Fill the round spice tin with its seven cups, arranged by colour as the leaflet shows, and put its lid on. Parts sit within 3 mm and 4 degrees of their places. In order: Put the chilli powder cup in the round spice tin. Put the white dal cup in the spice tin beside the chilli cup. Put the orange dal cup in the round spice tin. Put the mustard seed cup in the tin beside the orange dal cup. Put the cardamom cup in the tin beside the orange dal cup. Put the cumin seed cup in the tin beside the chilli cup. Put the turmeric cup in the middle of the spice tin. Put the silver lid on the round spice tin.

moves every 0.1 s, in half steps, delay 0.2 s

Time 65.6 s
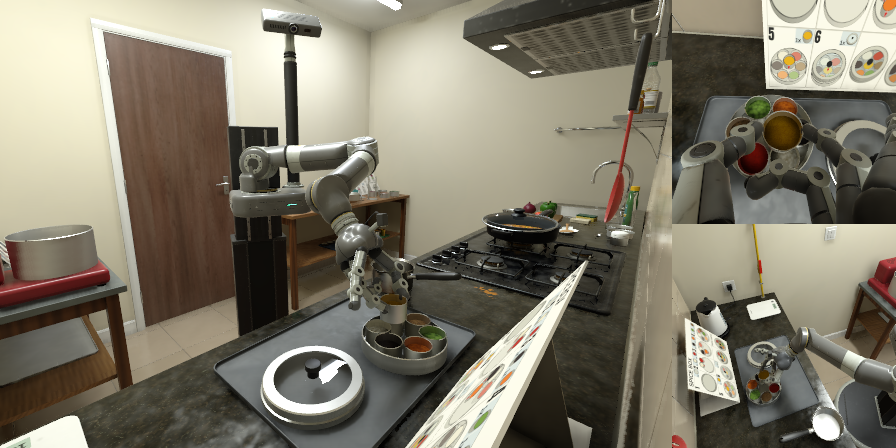C513 R531573405549571449429497429050t500461676i530626655m500533678r470475619e522500533

R502514501
hold
R500500500
hold
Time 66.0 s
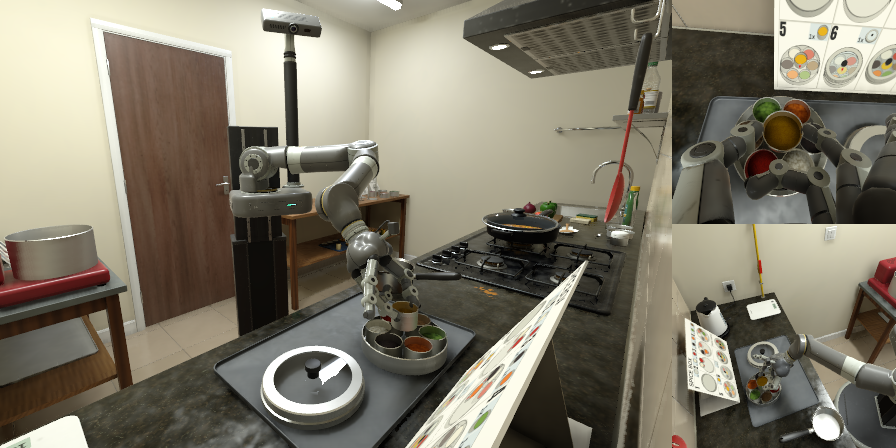C513 R533577405549571449430497429050t500461676i530626655m500533678r470475619e523502533

hold
R499508502e501512503
R499516502e501516503
R500522500e499518496
R500524500
R500526500
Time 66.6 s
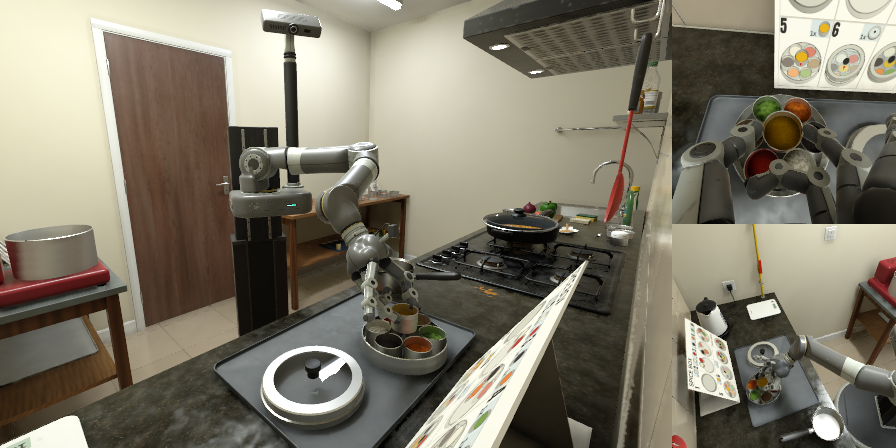C513 R534579405549570449430497429050t500461676i530626655m500533678r470475619e523505533

R500524500
R497514501
R497504501
hold
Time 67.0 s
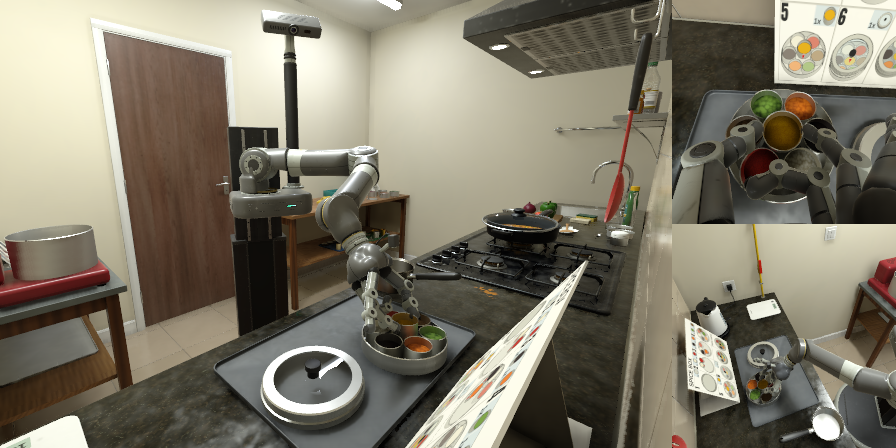C513 R534584405549571449430497429050t500461676i530626655m500533678r470475619e523508532

R500500500
Rt500493500m500509500
Rt500488500m500510501
Rt500483499m500510500
